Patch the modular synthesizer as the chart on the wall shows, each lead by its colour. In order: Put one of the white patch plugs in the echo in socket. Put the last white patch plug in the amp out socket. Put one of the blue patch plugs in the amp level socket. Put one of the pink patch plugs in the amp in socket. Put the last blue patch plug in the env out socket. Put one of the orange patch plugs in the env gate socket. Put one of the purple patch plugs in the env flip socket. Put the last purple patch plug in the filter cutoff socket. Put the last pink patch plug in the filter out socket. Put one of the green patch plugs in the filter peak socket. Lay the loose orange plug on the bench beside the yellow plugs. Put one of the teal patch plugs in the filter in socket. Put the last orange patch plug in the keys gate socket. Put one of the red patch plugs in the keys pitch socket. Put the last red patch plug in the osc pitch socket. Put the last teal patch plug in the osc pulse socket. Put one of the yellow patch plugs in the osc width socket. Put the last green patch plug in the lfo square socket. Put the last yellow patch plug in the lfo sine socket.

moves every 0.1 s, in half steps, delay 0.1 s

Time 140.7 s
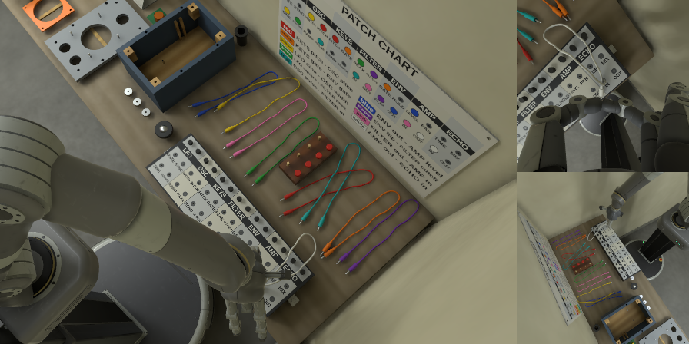C571 R489760274515599495492496400001t500485657i530617664m500510658r470611668e425609293

R501538497501498502500i500505496r500511491
R501536497m500502500
R502536499t500499500
R500534500i500505496m500499500r500501499
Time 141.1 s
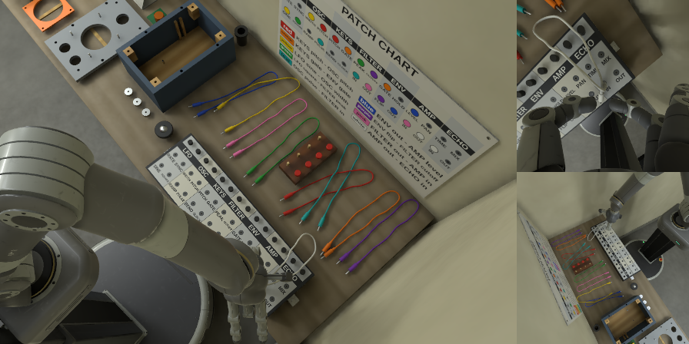C571 R489768274514599495493496400020t500478658i530621661m500520660r470624657e432614292

R500532500t500501500
R498526501
R500518500m500499500
R500512500
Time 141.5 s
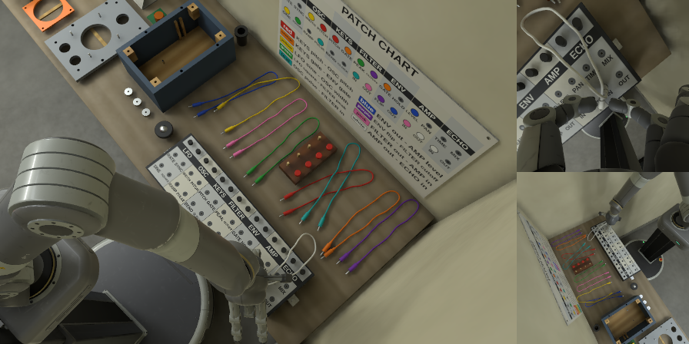C571 R489775274514599495493496400018t500478657i530624657m500520660r470625657e437618291

R500506500
hold
hold
Rt500501500m500499500
Rt500504500m500495500
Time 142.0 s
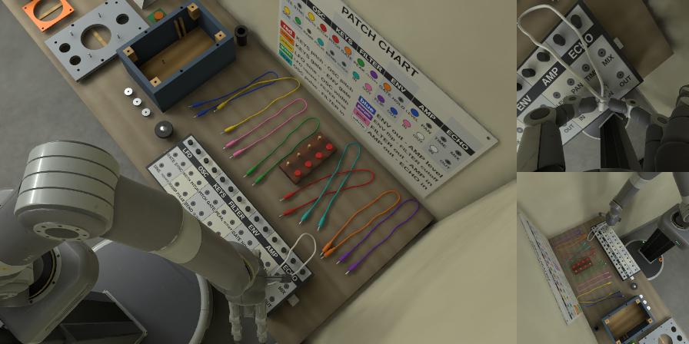C571 R489776274514599495493496400017t500478657i530625657m500519660r470625657e438619290

hold
Rt500504500m500495500
Rt500504500m500495500
Rm500495500
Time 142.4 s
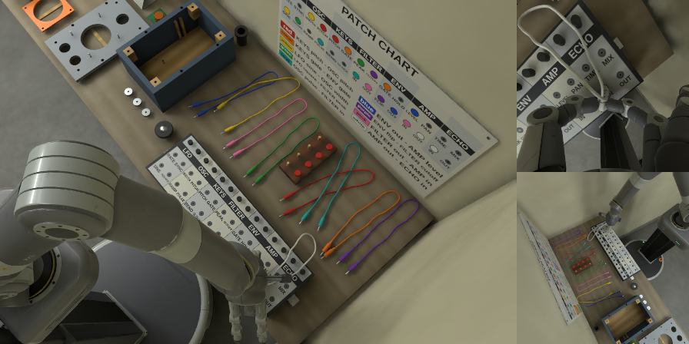C571 R489776274514599495493496400008t500482658i530625657m500514660r470625657e438619290

Rt500501499i500499501m500496498r500499501
Rt500505496i500495504m500490493r500493506
Rt500509494i500493506m500484489
R498498501t500510494i500493506m500484490r500492506
